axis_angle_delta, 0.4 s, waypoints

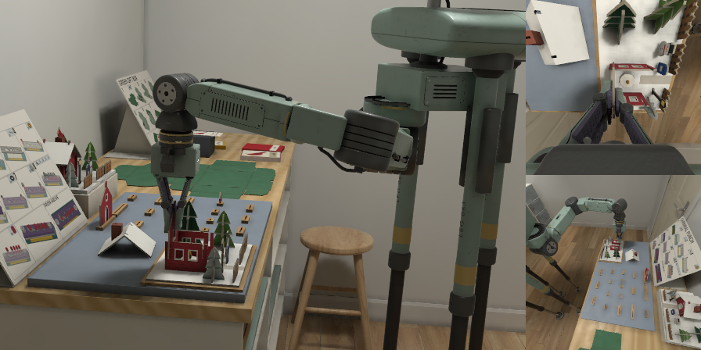R 707 67 114, 0 -1 -100, -93 37 -1, 3. Base. Camera 958 1400 516, -30 -93 -22, -96 29 5

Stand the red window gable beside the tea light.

position: 0.1 0.0 -2.4; rotation: 0.47 0.88 0.02 0.4; gripper: 0.0
base: 0.0 0.0 0.0
